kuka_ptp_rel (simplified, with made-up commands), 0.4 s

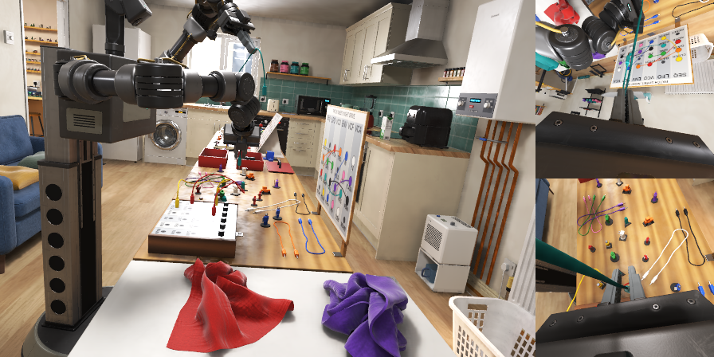R joints 92 36 -87 99 -56 26 63, 525 -83 1004, -12 67 -73, 98 17 0, 14. L joints 140 -2 -91 80 -70 12 154, 538 -111 1333, 61 -35 -71, 50 87 0, 3. Torso joints 704. Base. Camera 716 -1257 1215, -8 97 -23, 99 10 10

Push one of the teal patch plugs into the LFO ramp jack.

R: PTP_REL {A1 3.96, A2 -4.72, A3 -3.09, A4 -0.12, A5 -6.39, A6 -4.06, A7 2.04}
R: GRIP(24.0)
L: PTP_REL {A1 0.01, A2 -0.06, A3 -0.01, A4 -0.06, A5 0.00, A6 0.02, A7 -0.01}
L: GRIP(0.4)
